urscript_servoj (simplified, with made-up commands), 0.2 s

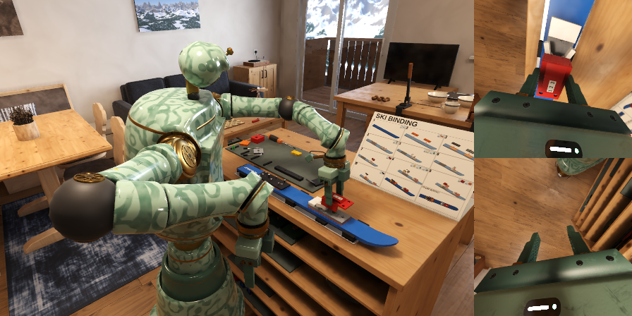R joints 32 108 -32 143 119 -86 79, 282 -371 129, 0 0 -100, 17 98 0, 54. L joints 97 8 -93 79 115 -97 56, 529 -20 100, 8 -8 -99, 70 72 0, 49. Torso joints 298. Base. Camera 321 -848 653, -12 89 -44, 99 11 -4
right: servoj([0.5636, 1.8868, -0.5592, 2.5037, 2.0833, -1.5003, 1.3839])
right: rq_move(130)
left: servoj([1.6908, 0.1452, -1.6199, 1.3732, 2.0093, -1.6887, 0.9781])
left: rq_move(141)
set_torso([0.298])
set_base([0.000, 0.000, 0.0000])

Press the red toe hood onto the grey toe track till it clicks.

right: servoj([0.5647, 1.8881, -0.5591, 2.5047, 2.0841, -1.4999, 1.3838])
left: servoj([1.6847, 0.1543, -1.6212, 1.3891, 2.0100, -1.6813, 0.9838])
left: rq_move(164)
